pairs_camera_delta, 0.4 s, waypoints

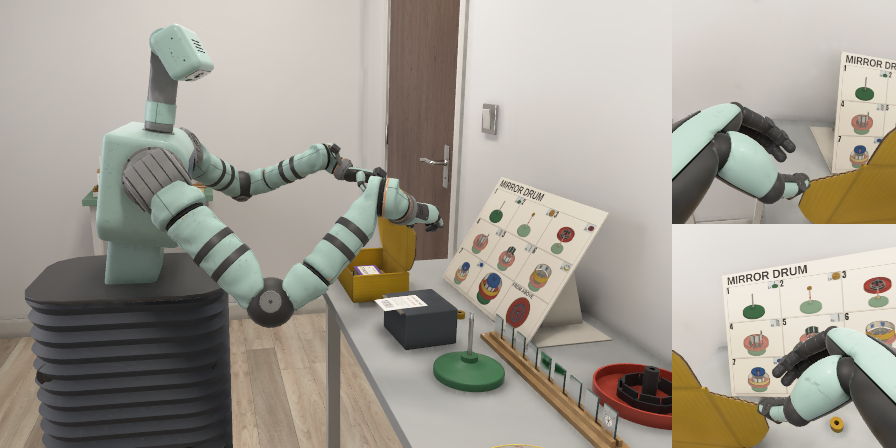R 184 2 1297, -1 36 93, 100 0 0, 24, tips 13 21 105, 17 57 106, 4 57 105. L 112 -82 1633, 33 74 -59, -91 10 -40, 24, tips 13 -21 104, 18 -58 105, 3 -58 105. Base. Camera 515, 0 -97 -24

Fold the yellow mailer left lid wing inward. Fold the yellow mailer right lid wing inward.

R: position x=-4 y=+16 z=+37 rotation rx=-0.7 ry=-0.3 rz=-0.3 grip=-11 thumb thumb_x=+0 thumb_y=+6 thumb_z=+0 index index_x=+0 index_y=-6 index_z=+0 middle middle_x=+0 middle_y=-5 middle_z=+0 | L: position x=+8 y=+31 z=-25 grip=-9 thumb thumb_x=+0 thumb_y=-4 thumb_z=+0 index index_x=+0 index_y=+5 index_z=+0 middle middle_x=+0 middle_y=+5 middle_z=+0 | base forward=+0 left=+0 turn_left=+0.0
